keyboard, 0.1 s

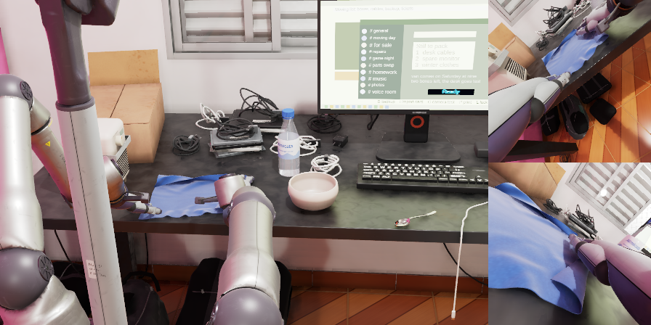R -69 973 1700, 2 95 33, 10 -33 94, 34, tips 61 114 82, 33 159 105, 6 170 110, -22 160 106. L -318 928 1513, -2 100 -8, -17 -8 -98, 33, tips 61 -114 82, 33 -159 106, 5 -170 111, -22 -160 106. Camera 1675, -2 43 90, 100 5 0

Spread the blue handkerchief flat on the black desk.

R> x1 L> a1 s3 x15
